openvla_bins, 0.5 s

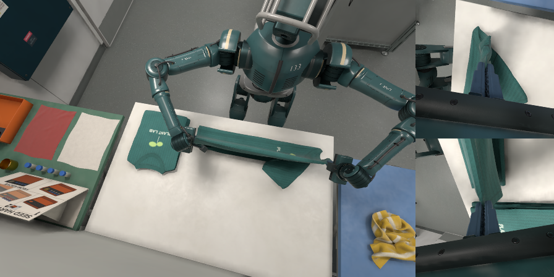R -72 -4 981, 15 -9 98, -18 98 12, 4. L 546 113 897, 15 -9 98, -18 98 12, 3. Base. Camera 1886, -6 -35 -93

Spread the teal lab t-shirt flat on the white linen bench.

128 128 128 128 128 128 3 128 128 128 128 128 128 2 128 128 128
